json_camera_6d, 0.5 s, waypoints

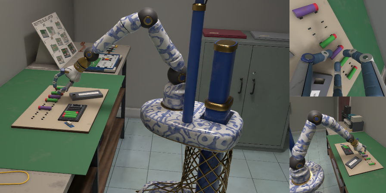R -435 -40 1761, -69 66 28, -30 -62 73, 31, tips 0 -24 147, 20 12 147, -21 12 147. Base. Camera 712, 5 -93 -37
{"arm": {"position": [-0.435, -0.040, 1.761], "rotation": [-0.656, -0.424, -0.624, -0.296, -0.617, 0.729], "gripper": 0.031, "thumb": [0.000, -0.024, 0.147], "index": [0.020, 0.012, 0.147], "middle": [-0.021, 0.012, 0.147]}, "base": [0.000, 0.000, 0.000]}

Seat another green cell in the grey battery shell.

{"arm": {"position": [-0.464, -0.056, 1.821], "rotation": [-0.677, -0.371, -0.636, -0.306, -0.644, 0.701], "gripper": 0.031, "thumb": [0.000, -0.024, 0.147], "index": [0.019, 0.011, 0.147], "middle": [-0.021, 0.012, 0.147]}, "base": [0.000, 0.000, 0.000]}
